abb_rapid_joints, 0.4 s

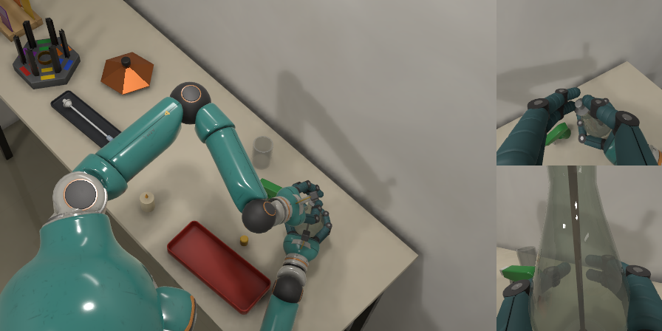R joints 52 3 -50 59 -140 -6 -94, 577 217 98, 60 80 0, 80 -60 -1, 20, tips 0 -21 139, 12 16 139, -12 17 139. L joints 93 54 -82 119 -143 95 -12, 552 179 225, 76 30 -58, 5 -91 -41, 5, tips 0 13 145, 12 -7 147, -12 -12 147. Torso joints 480. Base. Camera 63 -516 1607, 22 50 -84, 94 -33 5
T_ROB_R: MoveAbsJ [52.4,3.2,-50.2,59.4,-139.9,-5.5,-94.3], vmax, fine, tool0;
T_ROB_R: g_MoveTo 20.3;
T_ROB_R: Set_thumb [0.0,-20.8,139.2];
T_ROB_R: Set_index [11.5,16.4,138.5];
T_ROB_R: Set_middle [-11.5,16.9,138.5];
T_ROB_L: MoveAbsJ [92.8,54.5,-82.4,118.6,-142.5,95.5,-12.1], vmax, fine, tool0;
T_ROB_L: g_MoveTo 4.9;
T_ROB_L: Set_thumb [0.0,12.8,145.1];
T_ROB_L: Set_index [11.5,-6.6,146.7];
T_ROB_L: Set_middle [-11.5,-11.8,146.5];
Set_torso [480.1];
Set_base [0.0,0.0,0.0];

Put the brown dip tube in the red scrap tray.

T_ROB_R: MoveAbsJ [52.4,3.3,-50.6,58.9,-139.8,-6.4,-94.1], vmax, fine, tool0;
T_ROB_R: g_MoveTo 5.6;
T_ROB_R: Set_thumb [0.0,8.1,124.5];
T_ROB_R: Set_index [11.5,-1.8,129.8];
T_ROB_R: Set_middle [-11.5,-1.2,129.6];
T_ROB_L: MoveAbsJ [95.3,55.7,-80.3,118.9,-139.2,96.4,-14.2], vmax, fine, tool0;
T_ROB_L: g_MoveTo 0.0;
T_ROB_L: Set_thumb [0.0,-0.6,139.2];
T_ROB_L: Set_index [11.5,0.4,142.0];
T_ROB_L: Set_middle [-11.5,0.4,142.5];
Set_base [0.0,0.1,0.0];
